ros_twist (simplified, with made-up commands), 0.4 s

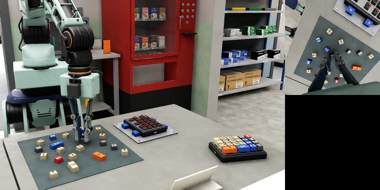R 538 67 27, 0 -1 -100, 60 80 -1, 15. Camera 1341 -91 385, -88 38 -28, 40 92 0

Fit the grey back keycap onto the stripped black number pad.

twist: {linear: {x: 0.002, y: 0.007, z: 0.037}, angular: {x: 0.00, y: 0.00, z: -0.09}}
gripper: {position: 0.010}
